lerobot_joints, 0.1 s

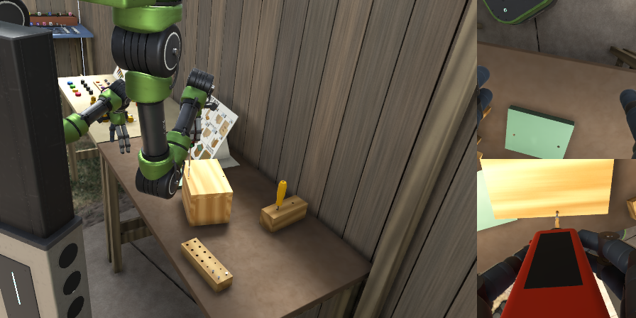R joints -5 3 129 22 -97 154, 476 -148 1173, 0 0 -100, -77 -64 0, 35, tips 0 -26 144, 12 26 146, -12 26 146. L joints -12 3 106 -31 -97 -119, 485 178 1044, -10 -9 -99, 53 84 -13, 125, tips 0 72 146, 12 -70 147, -12 -70 147. Torso joints 828. Base. Camera -647 -692 1781, 84 27 -48, 36 -93 11
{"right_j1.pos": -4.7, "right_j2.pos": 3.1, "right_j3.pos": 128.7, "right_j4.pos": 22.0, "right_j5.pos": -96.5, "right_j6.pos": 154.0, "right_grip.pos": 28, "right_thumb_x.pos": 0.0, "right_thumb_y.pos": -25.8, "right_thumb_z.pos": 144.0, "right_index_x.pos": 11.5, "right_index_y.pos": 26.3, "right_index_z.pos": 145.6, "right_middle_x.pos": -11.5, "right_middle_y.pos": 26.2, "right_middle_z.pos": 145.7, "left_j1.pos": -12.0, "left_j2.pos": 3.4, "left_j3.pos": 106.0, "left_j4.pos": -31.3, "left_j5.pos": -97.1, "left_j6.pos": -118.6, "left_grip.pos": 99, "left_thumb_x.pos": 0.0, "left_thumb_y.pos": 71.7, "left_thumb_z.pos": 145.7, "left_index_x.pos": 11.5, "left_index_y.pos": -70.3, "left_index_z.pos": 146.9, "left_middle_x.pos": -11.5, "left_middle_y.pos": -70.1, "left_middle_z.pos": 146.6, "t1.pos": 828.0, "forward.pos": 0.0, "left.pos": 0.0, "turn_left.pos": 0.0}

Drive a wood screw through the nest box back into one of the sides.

{"right_j1.pos": -5.3, "right_j2.pos": 2.1, "right_j3.pos": 127.8, "right_j4.pos": 20.9, "right_j5.pos": -94.7, "right_j6.pos": 153.8, "right_grip.pos": 16, "right_thumb_x.pos": 0.0, "right_thumb_y.pos": 14.3, "right_thumb_z.pos": 122.9, "right_index_x.pos": 11.5, "right_index_y.pos": -8.7, "right_index_z.pos": 130.6, "right_middle_x.pos": -11.5, "right_middle_y.pos": -7.7, "right_middle_z.pos": 130.8, "left_j1.pos": -12.1, "left_j2.pos": 3.3, "left_j3.pos": 106.0, "left_j4.pos": -31.4, "left_j5.pos": -97.0, "left_j6.pos": -118.5, "left_grip.pos": 99, "left_thumb_x.pos": 0.0, "left_thumb_y.pos": 71.7, "left_thumb_z.pos": 145.7, "left_index_x.pos": 11.5, "left_index_y.pos": -70.2, "left_index_z.pos": 147.0, "left_middle_x.pos": -11.5, "left_middle_y.pos": -70.2, "left_middle_z.pos": 147.3, "t1.pos": 828.1, "forward.pos": 0.0, "left.pos": -0.1, "turn_left.pos": 0.0}
